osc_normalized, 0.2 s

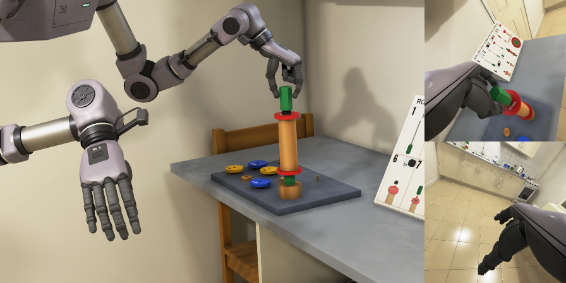R 307 -393 228, 24 -2 -97, 28 -96 9, 96, tips 15 -12 123, 26 105 124, 5 106 125, -16 106 122, -40 102 103. L 484 353 298, 0 -1 -100, -100 1 0, 19, tips 15 -22 124, 22 -69 126, 5 -44 65, -12 -41 57, -27 -39 52. Base. Camera 702 -1441 623, -22 95 -24, 97 21 -7

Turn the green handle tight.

[0.000, 0.000, 0.000, 0.000, 0.000, 0.000, -1.00, 0.000, 0.000, 0.000, 0.000, 0.000, 0.000, 0.000, 0.000, 0.000, 0.000, 0.000, 0.000, 0.000, 0.000, 0.000, -0.008, 0.002, 0.001, 0.002, -0.003, 0.648, 0.59, 0.000, 0.000, 0.000, 0.001, -0.006, 0.000, 0.000, 0.000, 0.022, 0.001, 0.004, 0.022, 0.001, 0.004, 0.022, 0.000, 0.000, 0.000]
